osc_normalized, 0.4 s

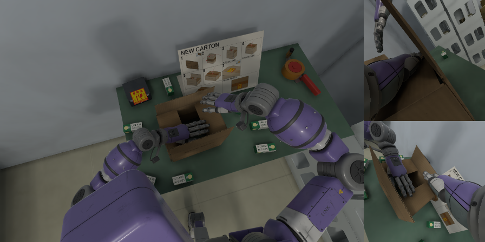R 469 -227 293, -14 -12 -98, 78 60 -18, 29, tips 56 104 75, 27 143 97, 5 153 103, -18 145 98. L 453 -94 133, 6 -40 -91, -15 90 -41, 30, tips 54 -104 74, 27 -144 96, 4 -154 101, -18 -146 97. Base. Camera 222 -23 987, 35 -6 -94, -17 -99 0

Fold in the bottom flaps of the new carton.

[0.268, 0.266, -0.090, 0.185, -0.277, -0.212, 0.39, 0.000, 0.000, 0.000, 0.000, 0.000, 0.000, 0.000, 0.000, 0.000, 0.000, 0.000, 0.000, 0.003, -0.002, -0.003, -0.004, -0.004, 0.003, 0.40, 0.008, -0.002, 0.001, 0.000, 0.000, 0.000, -0.001, 0.007, 0.010, 0.000, 0.003, -0.005, 0.000, 0.000, 0.000]
